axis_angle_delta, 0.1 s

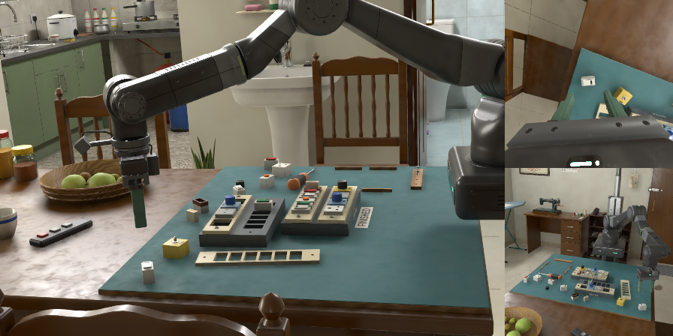R 751 279 142, 0 0 -100, 37 -93 0, 56. Base. Camera 270 1503 573, 20 -94 -26, -98 -19 -7

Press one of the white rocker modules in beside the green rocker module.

position: -0.2 0.1 -3.0
base: 0.0 0.0 0.0
